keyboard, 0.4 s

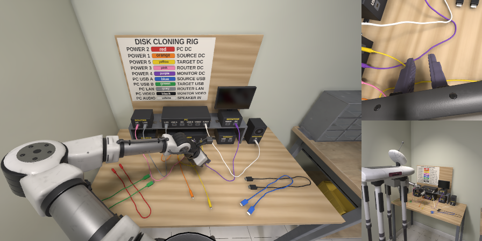R 123 547 404, 56 78 28, 44 1 -90, 23. Base. Camera 672, 0 61 79, 100 0 0

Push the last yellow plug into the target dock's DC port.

> a3 f4 s30 e28
